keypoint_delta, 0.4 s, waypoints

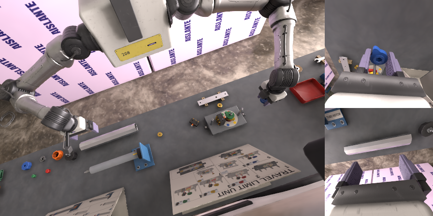R -477 628 215, 0 100 0, -96 0 -29, 94. L 378 742 371, 0 100 0, 31 0 -95, 39. Base. Camera 851, -16 89 44, 98 18 0

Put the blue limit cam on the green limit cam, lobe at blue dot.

R500500500 L462473487475499536523499465 B500500500
